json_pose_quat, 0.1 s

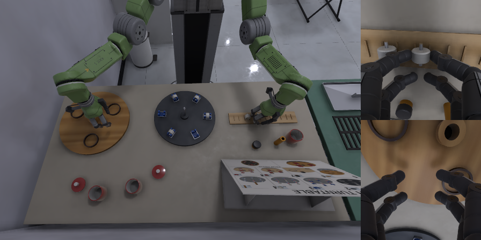R 487 -434 84, 0 0 -100, -96 -28 0, 43, tips 18 -30 147, 18 30 147, -18 29 146, -18 -30 146. L 476 277 27, 0 -10 -99, -1 99 -10, 21, tips 18 18 146, 18 -19 146, -18 -12 144, -18 13 144. Base. Camera 829 -74 774, -43 -3 -90, 0 100 -3
{"right": {"position": [0.487, -0.434, 0.084], "rotation": [0.001, -0.800, 0.600, 0.000], "gripper": 0.043, "thumb": [0.018, -0.030, 0.147], "index": [0.018, 0.030, 0.147], "middle": [-0.018, 0.029, 0.146], "ring": [-0.018, -0.030, 0.146]}, "left": {"position": [0.476, 0.277, 0.027], "rotation": [0.002, -0.005, 0.999, -0.051], "gripper": 0.021, "thumb": [0.018, 0.018, 0.146], "index": [0.018, -0.019, 0.146], "middle": [-0.018, -0.012, 0.144], "ring": [-0.018, 0.013, 0.144]}, "base": [0.000, 0.000, 0.000]}

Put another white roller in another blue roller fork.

{"right": {"gripper": 0.044, "ring": [-0.018, -0.029, 0.146]}, "left": {"position": [0.476, 0.277, 0.031], "gripper": 0.006, "thumb": [0.018, 0.005, 0.141], "index": [0.018, -0.001, 0.139], "middle": [-0.018, 0.000, 0.139], "ring": [-0.018, 0.000, 0.139]}}
